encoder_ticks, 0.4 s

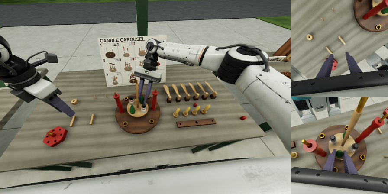R joints 86 13 -96 60 -60 90 -106, 461 -21 76, -43 26 -86, 50 87 1, 27. L joints 119 67 -114 120 -79 87 21, 381 300 148, 0 0 -100, -49 -87 0, 46. Torso joints 295. Base. Head -6 52. Camera 145 -7 498, 62 -6 -78, -10 -100 0
3031,2196,958,2729,1365,3067,846,27,3400,2808,748,3413,1149,3036,2286,46,295,0,0,2048,1984,2635

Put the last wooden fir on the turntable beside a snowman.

3030,2198,957,2733,1364,3065,848,39,3400,2808,748,3413,1149,3036,2286,45,295,0,0,2048,1984,2635
